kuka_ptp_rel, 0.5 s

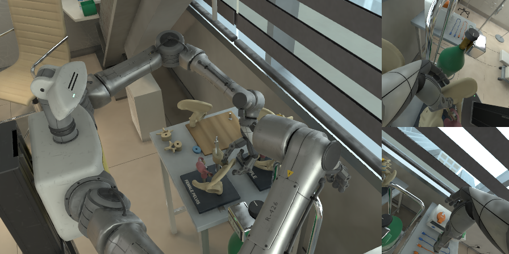R joints 60 92 -18 98 -90 93 -156, 530 -418 464, 0 0 -100, 100 0 0, 104, tips 9 -10 133, 25 112 135, 7 113 135, -11 113 131. L joints 96 37 -93 90 138 -60 18, 532 -26 176, -78 1 -62, -41 74 53, 36, tips 14 -24 134, 26 -77 135, 7 -76 136, -11 -44 69. Torso joints 670. Base. Camera 120 -849 1117, 25 73 -64, 93 -37 -7

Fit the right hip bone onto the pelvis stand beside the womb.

L: PTP_REL {A1 0.29, A2 -1.20, A3 2.07, A4 -5.57, A5 0.62, A6 -4.69, A7 -1.38}
L: GRIP(39.0)
L: SET_thumb({thumb_x -0.5, thumb_y 1.0, thumb_z 0.0})
L: SET_index({index_x -0.2, index_y -1.5, index_z 0.1})
L: SET_middle({middle_x 0.0, middle_y -1.9, middle_z 0.0})
